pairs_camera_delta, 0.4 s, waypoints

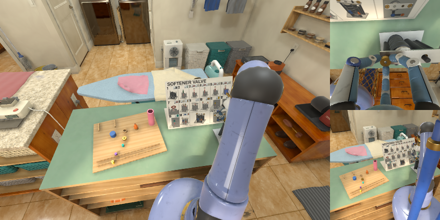R 334 49 772, 0 70 71, 92 28 -28, 24, tips 0 -19 144, 16 11 146, -18 13 145. Base. Camera 750, 0 -69 -72

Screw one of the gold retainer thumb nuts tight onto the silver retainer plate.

position x=-3 y=+1 z=+0 rotation rx=-0.4 ry=-37.1 rz=-37.4 grip=-16 thumb thumb_x=+0 thumb_y=+1 thumb_z=+0 index index_x=-6 index_y=-9 index_z=-3 middle middle_x=+0 middle_y=+0 middle_z=+0 | base forward=+0 left=+0 turn_left=+0.0
